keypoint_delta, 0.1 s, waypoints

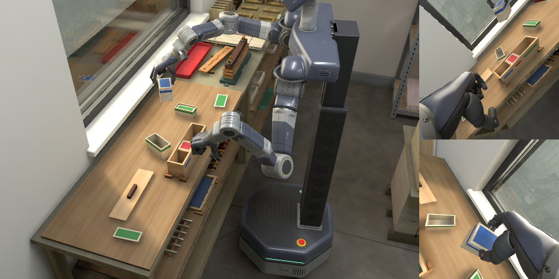R -216 1034 1622, -1 100 0, -99 -1 -16, 51, tips 14 12 124, 23 78 125, 6 78 125, -10 43 56, -22 42 51. L -33 1087 1199, 0 100 0, 83 0 -56, 29, tips 16 -16 107, 16 -77 107, 6 -44 74, -10 -40 66, -21 -39 60. Base. Camera 2117, -1 64 77, 100 2 0

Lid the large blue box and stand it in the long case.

R537504448489499498518500498t502522496i499489498m500489498r500499500l501499501 L499500500505500498497500503i500499500m500500500r500500500l501500499
